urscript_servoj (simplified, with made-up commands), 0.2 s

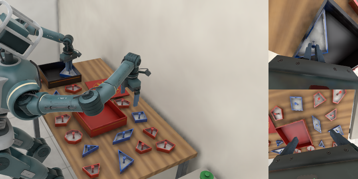R joints 118 51 -101 80 -75 104 -151, 498 -334 241, 1 1 -100, 0 -100 -1, 110. L joints 113 63 -123 100 -82 76 -38, 455 354 48, 0 0 -100, -94 -33 0, 13. Torso joints 301. Base. Camera -201 -1360 1103, 48 68 -55, 85 -52 9
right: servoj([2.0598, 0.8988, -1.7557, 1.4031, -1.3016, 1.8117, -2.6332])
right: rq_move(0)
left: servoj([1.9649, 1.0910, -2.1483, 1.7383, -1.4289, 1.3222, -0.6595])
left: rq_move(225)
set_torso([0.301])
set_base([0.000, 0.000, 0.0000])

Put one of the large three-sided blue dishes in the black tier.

right: servoj([2.0583, 0.8955, -1.7561, 1.3980, -1.3017, 1.8118, -2.6352])
left: servoj([1.9565, 1.0867, -2.1501, 1.7359, -1.4323, 1.3113, -0.6579])
left: rq_move(254)
set_base([0.000, 0.000, -0.0004])
